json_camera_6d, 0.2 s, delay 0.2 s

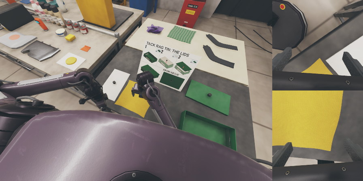R 41 43 621, 0 47 88, 97 22 -12, 110. L -224 96 647, -1 49 87, -38 -81 45, 110. Base. Head 15 62. Camera 705, 0 -47 -88
{"right": {"position": [0.041, 0.043, 0.621], "rotation": [0.251, -0.853, 0.457, 0.968, 0.222, -0.119], "gripper": 0.110}, "left": {"position": [-0.224, 0.096, 0.647], "rotation": [-0.923, 0.332, -0.192, -0.384, -0.809, 0.445], "gripper": 0.110}, "base": [0.000, 0.000, 0.000], "head": [0.254, 1.078]}

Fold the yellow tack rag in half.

{"right": {"position": [0.041, 0.043, 0.622], "rotation": [0.251, -0.853, 0.457, 0.968, 0.221, -0.120], "gripper": 0.110}, "left": {"position": [-0.206, 0.100, 0.642], "rotation": [-0.965, 0.233, -0.120, -0.262, -0.851, 0.455], "gripper": 0.110}, "base": [0.000, 0.000, 0.000], "head": [0.254, 1.078]}
